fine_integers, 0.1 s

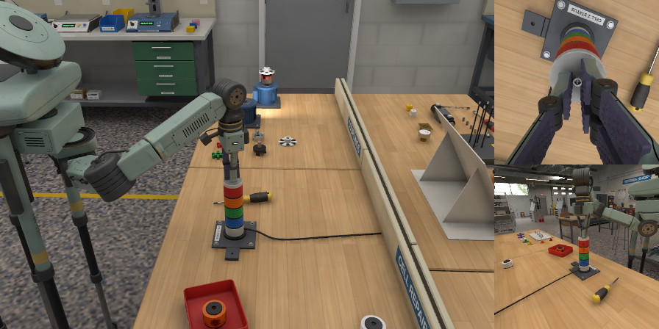R 715 -80 219, 0 0 -100, -35 94 0, 7. Base. Camera 838 -1132 848, -7 87 -49, 100 7 -2
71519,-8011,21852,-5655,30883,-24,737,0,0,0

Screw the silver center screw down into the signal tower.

71485,-7841,21871,-3759,31172,-26,20,8,-4,0
